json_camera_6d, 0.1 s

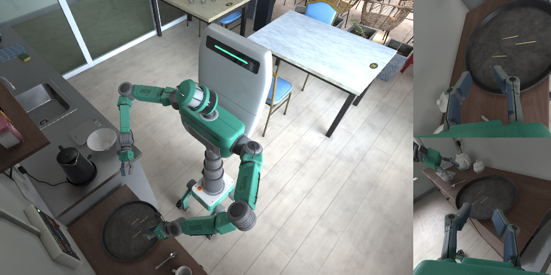R -475 217 1489, 12 96 -26, -91 22 36, 40. L -309 506 1322, -80 33 50, 36 -40 84, 40. Base. Camera 2305, -1 -61 -80
{"right": {"position": [-0.475, 0.217, 1.489], "rotation": [-0.403, -0.194, -0.894, -0.907, 0.217, 0.362], "gripper": 0.040}, "left": {"position": [-0.309, 0.506, 1.322], "rotation": [-0.479, -0.855, -0.198, 0.361, -0.398, 0.844], "gripper": 0.040}, "base": [0.000, 0.000, 0.000]}

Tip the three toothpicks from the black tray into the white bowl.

{"right": {"position": [-0.494, 0.262, 1.494], "rotation": [-0.509, -0.076, -0.858, -0.857, 0.143, 0.495], "gripper": 0.040}, "left": {"position": [-0.312, 0.539, 1.329], "rotation": [-0.642, -0.667, -0.378, 0.121, -0.575, 0.809], "gripper": 0.040}, "base": [0.000, 0.000, 0.000]}
